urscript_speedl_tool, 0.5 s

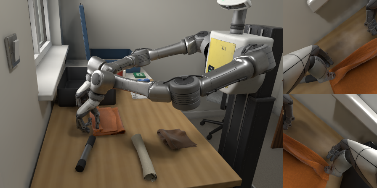R -249 519 1100, 27 96 8, -93 28 -25, 26, tips 15 29 134, 26 71 135, 7 71 135, -11 43 71. L -195 520 900, 26 96 7, 93 -27 25, 26, tips 15 -29 134, 25 -71 135, 7 -71 136, -11 -43 71. Base. Camera 551, 2 36 93, 100 -5 0

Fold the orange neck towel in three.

speedl(in_tool([0.000, 0.021, -0.010, -0.19, 0.00, 0.00]), a=5) # right
rq_move(174) # right
set_thumb([0.000, -0.004, 0.000]) # right
set_index([0.000, 0.005, 0.000]) # right
set_middle([0.000, 0.004, 0.000]) # right
set_ring([0.000, 0.000, 0.000]) # right
speedl(in_tool([-0.001, -0.021, -0.010, 0.19, -0.01, 0.00]), a=5) # left
rq_move(174) # left
set_thumb([0.000, 0.004, 0.000]) # left
set_index([0.000, -0.005, 0.000]) # left
set_middle([0.000, -0.005, 0.000]) # left
set_ring([0.000, 0.000, 0.000]) # left
set_base([0.000, 0.000, 0.000])
